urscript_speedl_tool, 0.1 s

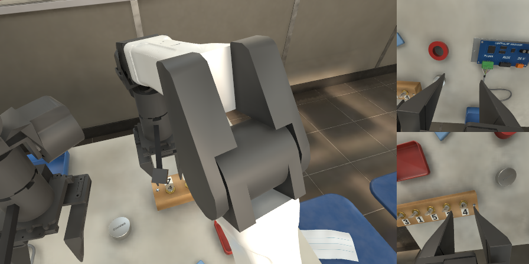R -71 413 307, 2 100 -3, -95 1 -30, 45. L -226 385 138, 1 100 1, -98 1 -18, 75. Camera 492, -1 68 73, 100 2 0

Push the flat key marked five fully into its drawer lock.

speedl(in_tool([0.086, -0.001, -0.120, 0.00, -0.02, 0.01]), a=5) # right
rq_move(53) # right
speedl(in_tool([0.000, 0.000, 0.000, 0.00, 0.00, 0.00]), a=5) # left
rq_move(0) # left
